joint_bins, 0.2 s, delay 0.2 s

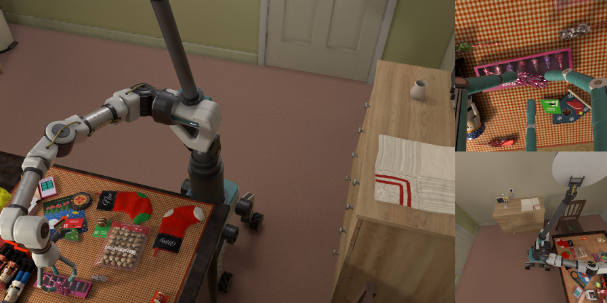R joints 121 18 -116 43 -65 86 140, 794 -134 812, 0 0 -100, 50 87 0, 49, tips 0 -31 200, 27 15 200, -27 16 200. Torso joints 152. Base. Camera 1257 700 2228, -62 -29 -72, -42 91 -1

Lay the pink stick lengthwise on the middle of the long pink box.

127 127 128 124 129 129 131 71 128 128 128 128 128 128 128 128 128 128 128 128 128
